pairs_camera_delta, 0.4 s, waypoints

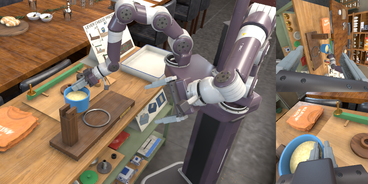R -315 -24 1374, -85 51 9, -21 -50 84, 14. L 51 34 810, -78 22 59, -28 -96 -1, 94. Base. Camera 947, 9 -81 -58

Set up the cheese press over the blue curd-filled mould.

R: position x=+82 y=+31 z=-24 rotation rx=-0.5 ry=-3.1 rz=-1.7 grip=-13 | L: position x=+0 y=+0 z=+0 | base forward=+0 left=+0 turn_left=+0.0
